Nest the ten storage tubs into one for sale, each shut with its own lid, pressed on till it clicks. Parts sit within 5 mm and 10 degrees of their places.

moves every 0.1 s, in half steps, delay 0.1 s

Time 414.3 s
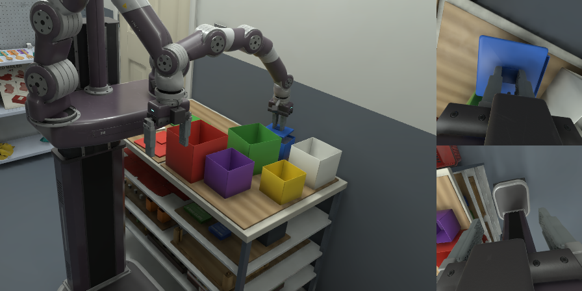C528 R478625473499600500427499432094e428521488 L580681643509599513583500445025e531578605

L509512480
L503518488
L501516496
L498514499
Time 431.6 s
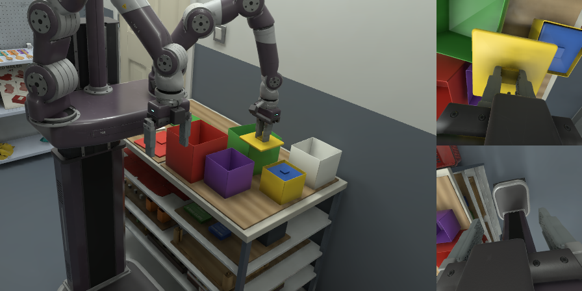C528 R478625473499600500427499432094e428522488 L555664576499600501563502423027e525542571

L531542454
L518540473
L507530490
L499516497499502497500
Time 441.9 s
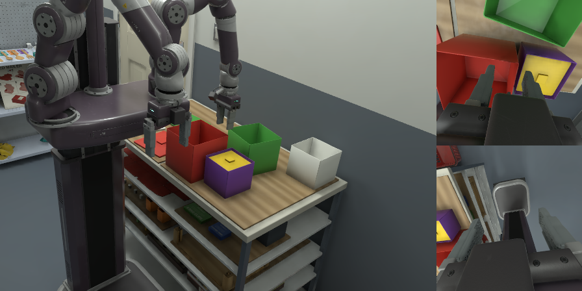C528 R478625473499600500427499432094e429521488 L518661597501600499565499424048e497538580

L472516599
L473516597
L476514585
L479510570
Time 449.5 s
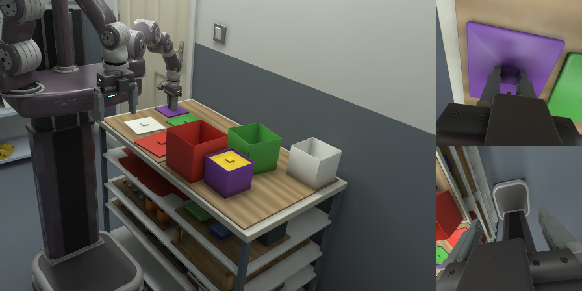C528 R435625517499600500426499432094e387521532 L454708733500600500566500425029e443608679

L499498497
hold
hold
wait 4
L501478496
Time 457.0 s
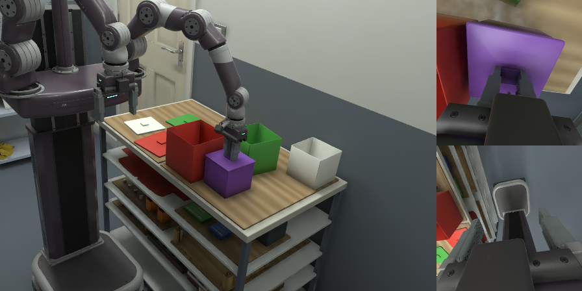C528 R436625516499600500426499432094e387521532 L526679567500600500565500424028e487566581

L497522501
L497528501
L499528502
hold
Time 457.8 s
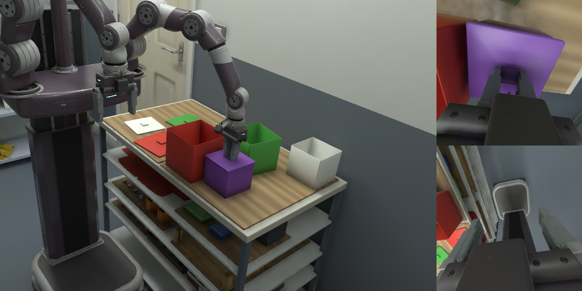C528 R435626516499600500426499432094e387521532 L526680567500600500565500424028e488567581

L497416501
L494392501
L493380500
L497378498
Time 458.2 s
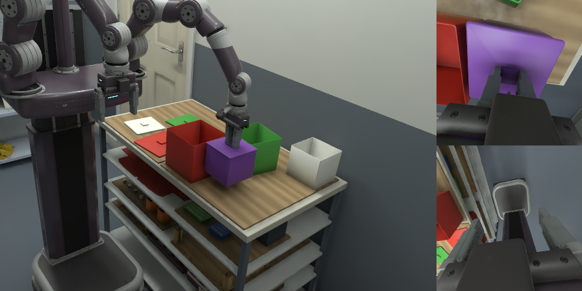C528 R436625517499600500426499432094e386521532 L526660568500600500565501424028e481552584

L499384497
L502390501
L501394506
L499408519
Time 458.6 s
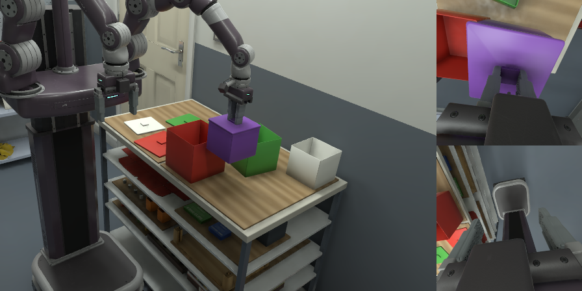C528 R436625516499600500426499432094e386521532 L526638568499600500565501424028e473540587

L499426533
L504450555
L507474575
L512492590
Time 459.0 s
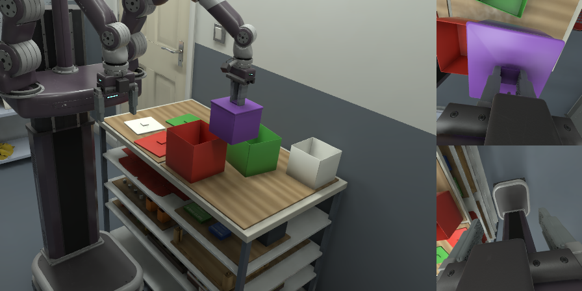C528 R436625516499600500426499432094e386521532 L527628577500600500565500424028e470536591

L511504599501498498500
L510508603
L510508603
L510508603
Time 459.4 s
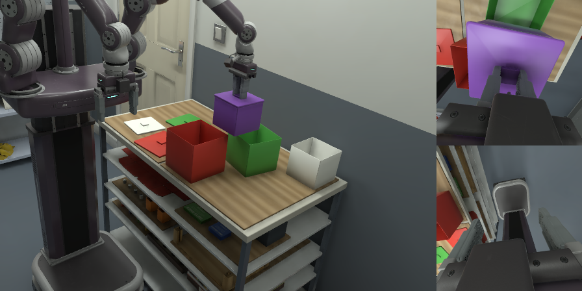C528 R436625517499600500426499432094e386521532 L530631598500600500565500424028e471535600

L512508604
L512510604502498501500
L511508602
L507506589501498498500
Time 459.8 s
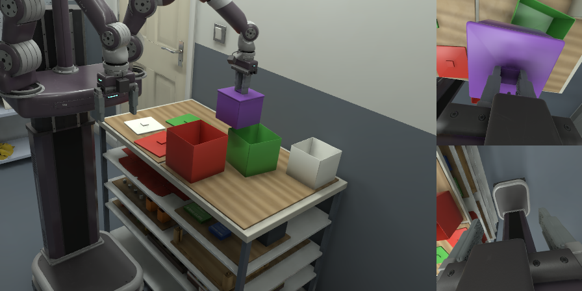C528 R436625517499600500426499432094e386521532 L533634620499600500566501425028e474538610

L506504574
L503500553
L504496534
L502496516
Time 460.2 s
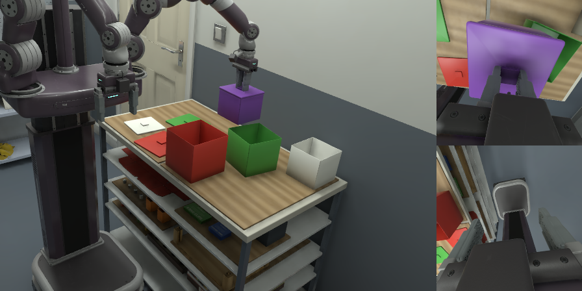C528 R436625517499600500426499432094e386521532 L534636635500600500566500425028e477541618

L498494506
hold
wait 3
R497496501 L496490499
R496484499e503486499 L496480499e504482501
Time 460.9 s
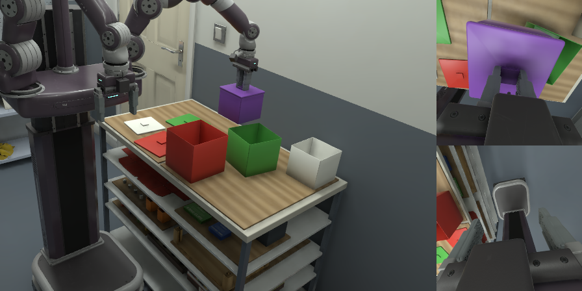C528 R436625517499600500426499432094e386521532 L535636636500600500566500425028e477542619

R496470499e503470499 L496464499e504466501
R496458499e502458501 L497450501e502458501
R496448499e496456502 L496444499e498456499
R496448499e496456502 L496442499e498456499
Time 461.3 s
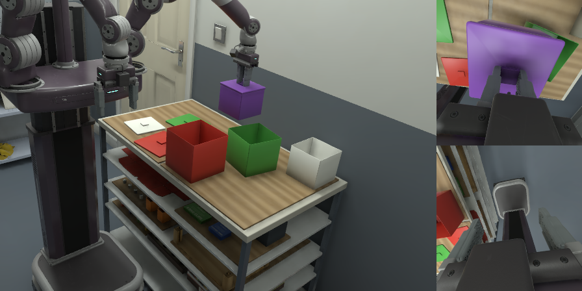C528 R436620517499600500426499432094e386516532 L535630636500600500566500425028e478536619

R496454499e500458500 L496450499e500458500
R496456499e502458501 L497452501e502458501
R497458501e503458499 L497452501e502458501
R496458502e503458499 L496452499e502458501
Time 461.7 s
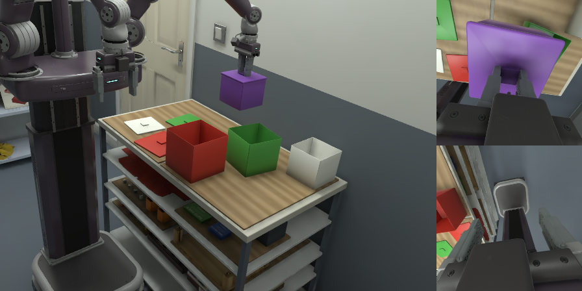C528 R436609516499600500426499432094e385506532 L535620636500600500566500425028e477526619

R494456501e502458501 L496450499e500458500
R496456499e502458501 L496450499e502458501
R496458499e503458499 L496452499e502458501
R496466499e508460498 L496462499e506462502
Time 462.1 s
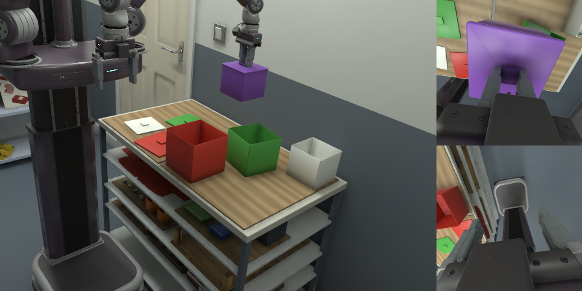C528 R436600517499600500426499432094e386497532 L535611636500600500566500425028e477517619

R496480499e508472498 L496474499e506476502
hold
hold
L497492501
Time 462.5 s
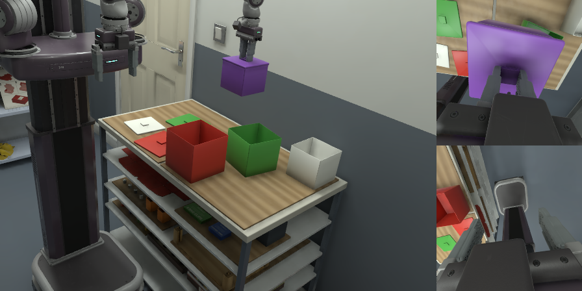C528 R436596517499600500426499432094e387491532 L534606636500600500566500425028e478511619

hold
hold
hold
B504500500
B511500500
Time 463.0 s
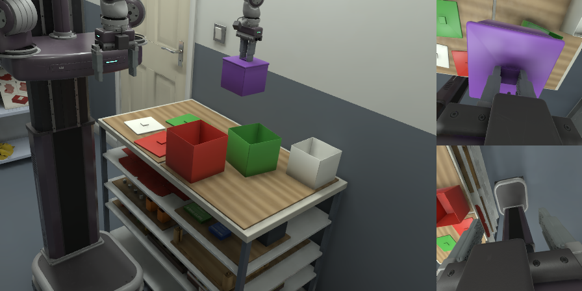C528 R436596517499600500426499432094e387491532 L535606636500600500566500425028e478512619

B521501500
B529501500
B537501499
B545501499
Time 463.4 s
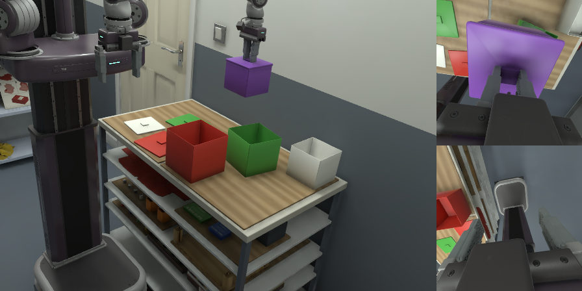C528 R440595512499600500426499432094e392491526 L539606631500600500566500425028e483512613

B551502499
B556502500
B560502500
R498498499 B563502499
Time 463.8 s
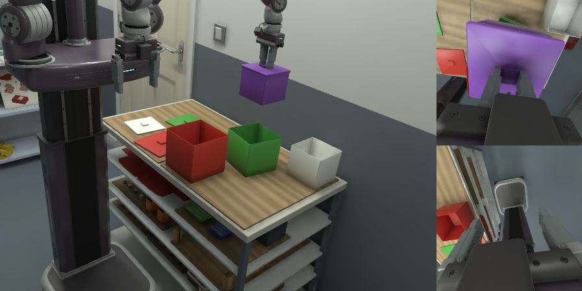C528 R456595495499600500426499433094e407491511 L555606615500600500566500425028e498512598

B565502499
B566502499
B565502499
B563502499
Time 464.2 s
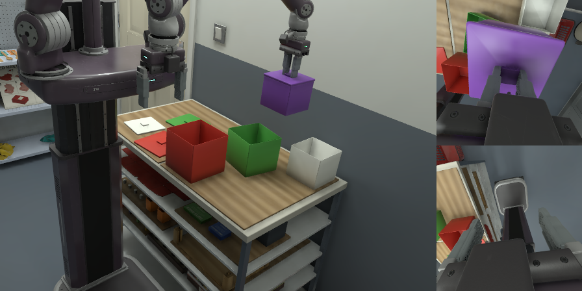C528 R475595475499600500426499433094e426491490 L575606594500600500566500425028e518512577

B560502499
B556502499
B550502500
B543502500
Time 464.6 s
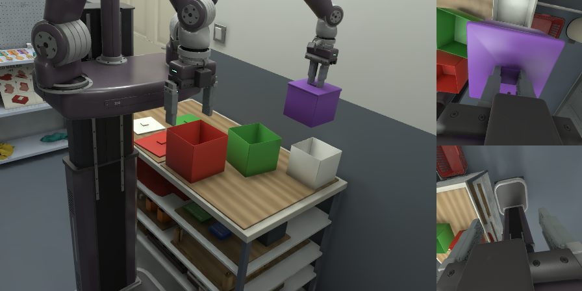C528 R496596454499600500426499433094e448491468 L595606572500600500566500425028e539511555

B536501500
B529501499
B520501499
B511500500
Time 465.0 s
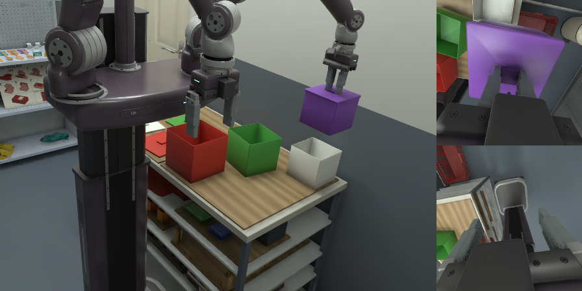C528 R505596444499600500426499433094e455491460 L605607563500600500566500425028e547511547

hold
hold
hold
hold
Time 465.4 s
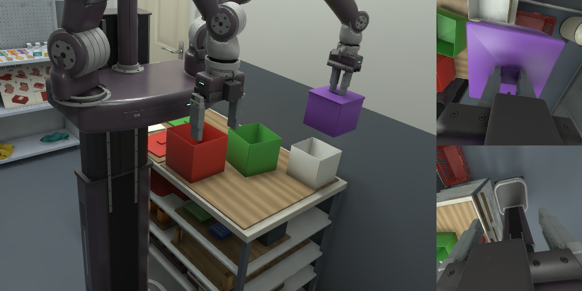C528 R506595442499600500426499433094e457491458 L606606561500600500566500425028e549511544

hold
hold
hold
hold
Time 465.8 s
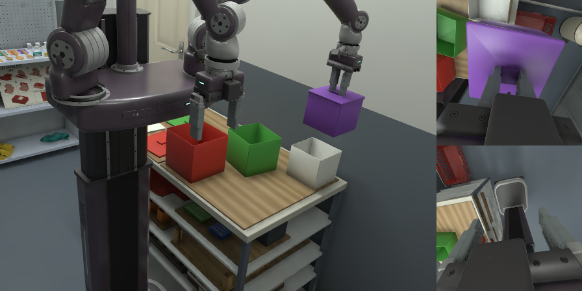C528 R507596442499600500426499433094e457491458 L606606560500600500566500425028e549512544

hold
hold
L488502514
L483514529
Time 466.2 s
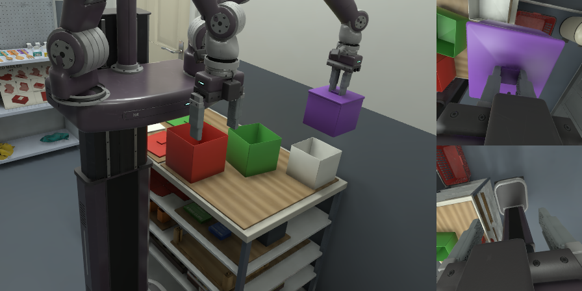C528 R506595442499600500426499433094e457491458 L606606561500600500566500425028e549512544

L475528548
L468538563500498500500
L461544572
R494498501 L458548580
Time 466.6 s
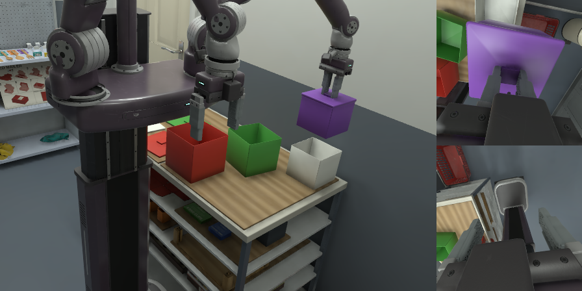C528 R507595442499600500426499433094e457491458 L602613570500600500566500425028e549514550

L457550582
L458550580502498501500
L459550579
L460548577
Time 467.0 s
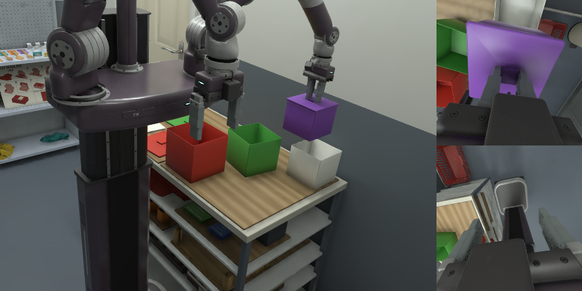C528 R506595442499600500426499433094e457491458 L593625587500600500567500425028e549521560

L464542567500498500500
L469534556
L478522540
L483512525
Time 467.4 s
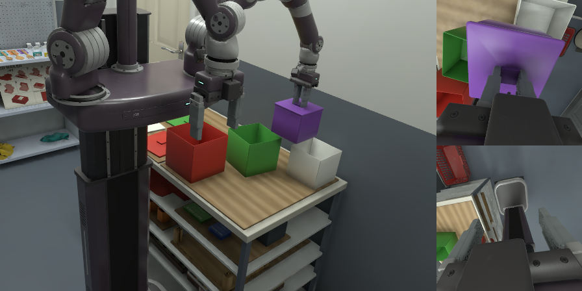C528 R506595442499600500426499433094e457491458 L586636602500600500567500426028e548529571

L491502510
hold
L498492499
hold
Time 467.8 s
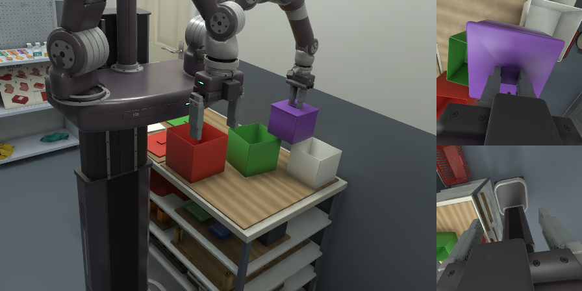C528 R506595442499600500426499433094e457491458 L584639606500600500567500426028e547531573

hold
L514492493
L532490485
L552486480
L567486475
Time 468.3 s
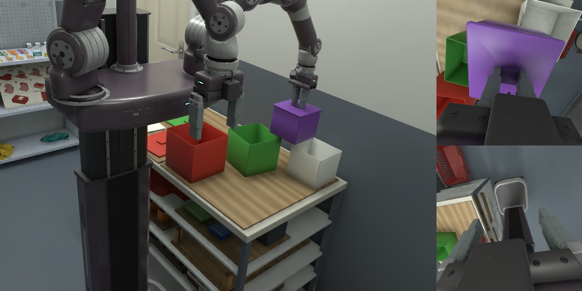C528 R506595442499600500426499433094e457491458 L588638604500600500567500426028e549532572

L577488472
L575494471
L564508476
L549522480
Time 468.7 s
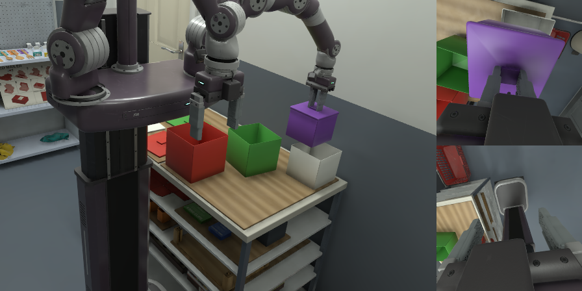C528 R506595442499600500426499433094e457491458 L604637599499600500567501426028e557538568

L527530489
L509530497
L498528499
L496522499
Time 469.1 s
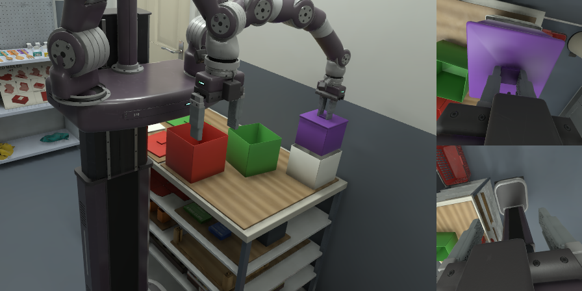C528 R507595442499600500426499433094e457491458 L612644597500600500567500426028e562547567

L496522499
L496526499
L497536501
L497548501
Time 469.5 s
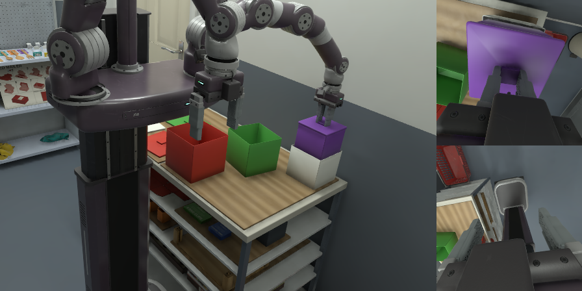C528 R506595442499600500426499433094e457491458 L612651597500600500567500426028e563552568

L496562499
L496568499
L496560499
L496546499
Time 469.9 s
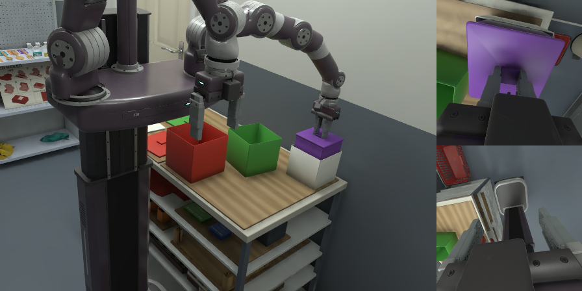C528 R506595442499600500426499433094e457491458 L612665597500600500567500426028e564565568

L497532498
L497524498
L496516499
L496512499
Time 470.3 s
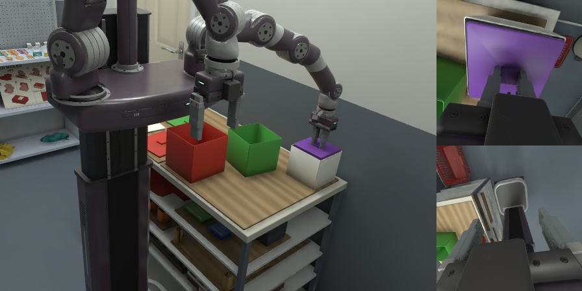C528 R506595442499600500426499433094e457491458 L612675597500600500567500426028e564574568

L497508501
L498506499
hold
hold
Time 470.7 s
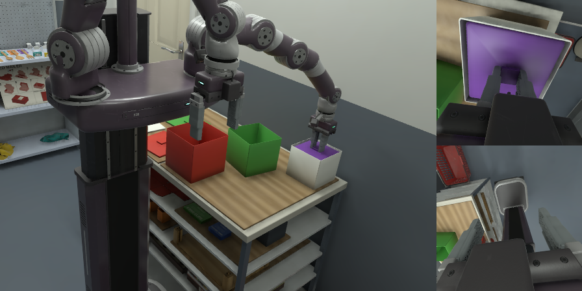C528 R506595442499600500426499433094e457491458 L612679597500600500567500426028e564578568

L496492499
hold
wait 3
L496492499
hold
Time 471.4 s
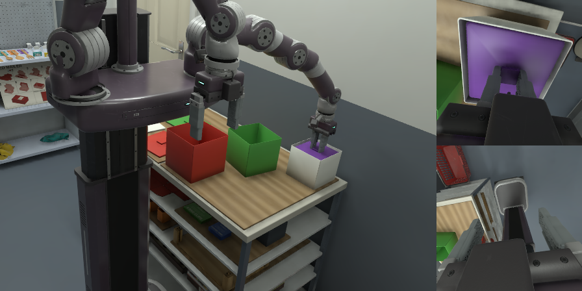C528 R506595442499600500426499433094e457491458 L612679597500600500567500426028e564579568

hold
hold
L496496499500500500512
hold
hold
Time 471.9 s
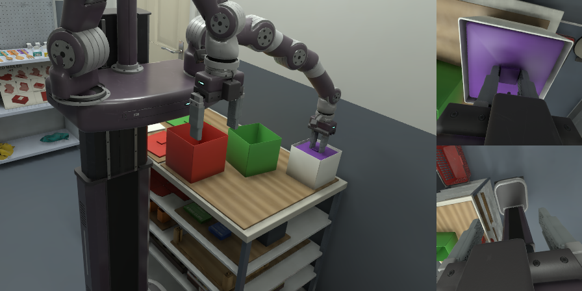C528 R506595442499600500426499433094e457491458 L612678597500600500567500426040e564578568

hold
L496492499
L493478500
L481464507
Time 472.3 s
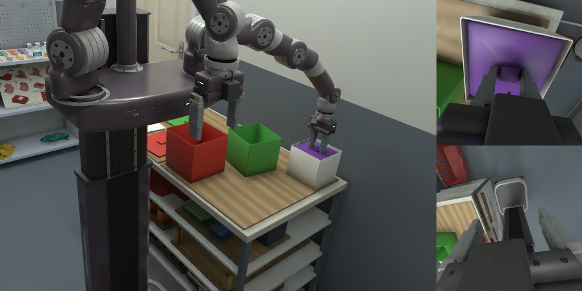C528 R506595442499600500426499433094e457491458 L611677597500600500567500426040e564578568

L463460516500502500500
L442464526
L423470535500502500500
L414478541500502500510
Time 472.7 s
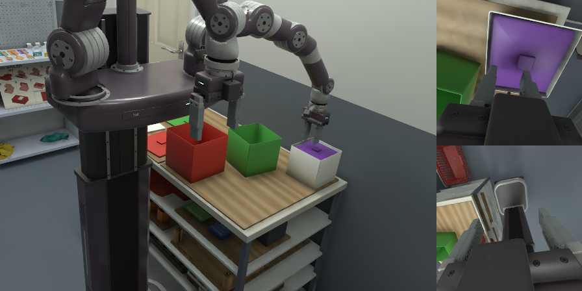C528 R506595442499600500426499433094e457491458 L600670602500600500566500425040e560562573

L409486542499502502500
L409490542499502502500
L412492542
L420492536500502500500
